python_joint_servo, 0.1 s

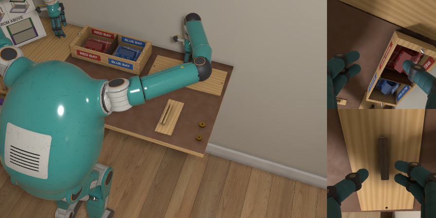R joints 106 82 -72 85 98 -91 27, 565 -378 93, -1 -1 -100, 100 2 -1, 40, tips 0 -29 145, 12 28 146, -12 28 147. L joints 125 87 -68 120 -64 90 82, 431 199 215, 5 -17 -98, 95 31 0, 65, tips 0 41 146, 12 -41 147, -12 -40 147. Torso joints 360. Base. Camera -808 -679 1349, 63 19 -75, 33 -94 4
right.servo_j([1.857, 1.440, -1.263, 1.482, 1.710, -1.583, 0.464])
right.gripper.move(0.040)
right.move_thumb(0.000, -0.029, 0.145)
right.move_index(0.012, 0.028, 0.146)
right.move_middle(-0.012, 0.028, 0.147)
left.servo_j([2.178, 1.520, -1.185, 2.088, -1.116, 1.571, 1.438])
left.gripper.move(0.065)
left.move_thumb(0.000, 0.041, 0.146)
left.move_index(0.012, -0.041, 0.147)
left.move_middle(-0.012, -0.040, 0.147)
torso.move(0.360)
base.move(0.000, 0.000, 0.000)

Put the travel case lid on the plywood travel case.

right.servo_j([1.832, 1.428, -1.266, 1.477, 1.699, -1.556, 0.461])
left.servo_j([2.178, 1.518, -1.185, 2.086, -1.117, 1.572, 1.437])
left.gripper.move(0.066)
left.move_thumb(0.000, 0.042, 0.146)
left.move_index(0.012, -0.042, 0.147)
left.move_middle(-0.012, -0.042, 0.147)
